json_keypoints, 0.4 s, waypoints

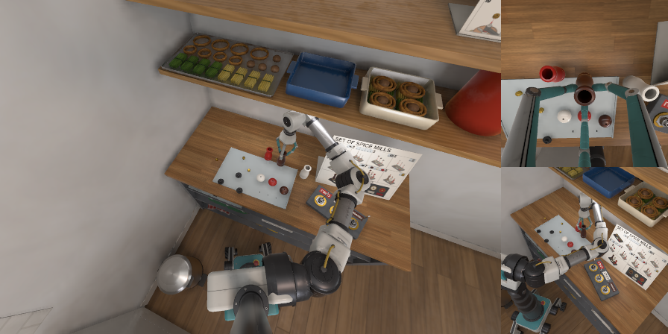R 621 -254 126, 0 0 -100, -86 -51 0, 32, tips 0 -23 199, 20 12 199, -19 11 199. Base. Camera 71 -16 1010, 48 -4 -88, -10 -100 0
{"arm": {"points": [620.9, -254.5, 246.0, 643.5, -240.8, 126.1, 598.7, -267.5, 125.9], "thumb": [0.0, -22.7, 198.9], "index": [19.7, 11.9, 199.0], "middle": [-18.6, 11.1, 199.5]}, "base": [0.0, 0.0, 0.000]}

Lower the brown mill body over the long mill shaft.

{"arm": {"points": [522.9, -255.9, 249.7, 562.8, -227.0, 138.7, 531.9, -245.3, 129.0], "thumb": [0.0, -7.4, 194.8], "index": [-0.9, 0.8, 192.1], "middle": [2.0, -2.2, 192.0]}, "base": [0.1, 0.1, 0.000]}
